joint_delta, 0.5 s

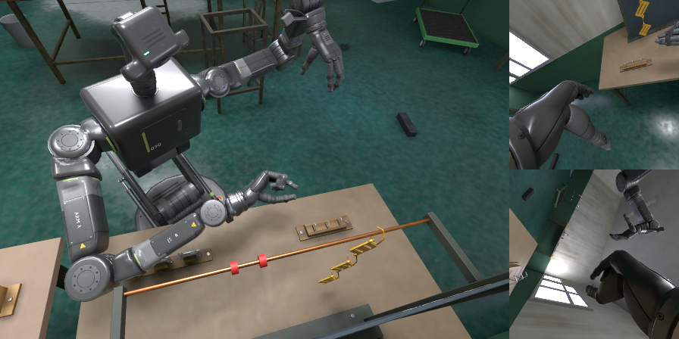R joints 80 25 -76 109 1 -7 -11, 531 148 193, 80 60 -2, -58 78 22, 5, tips 15 32 124, 16 61 125, 6 44 74, -10 40 66, -21 39 59. L joints 51 87 24 113 96 -112 24, 349 444 328, 0 -1 -100, -100 0 0, 96, tips 15 12 123, 21 -106 124, 4 -106 125, -13 -107 122, -28 -104 102. Torso joints 128. Base. Camera 712 -201 778, -42 44 -80, 69 72 4

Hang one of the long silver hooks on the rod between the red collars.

R609374485431748113645500t500500500i500500500m500500500r500500500l500500500 B500500500
